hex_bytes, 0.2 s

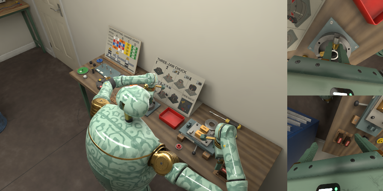R 331 997 548, 0 100 0, 13 0 99, 110. L 17 1140 1087, 1 100 0, -24 0 -97, 18. Base. Camera 1212, -2 71 71, 100 3 0

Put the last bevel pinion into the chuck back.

8008008008008008000008087FB82080080080DE8C800800800
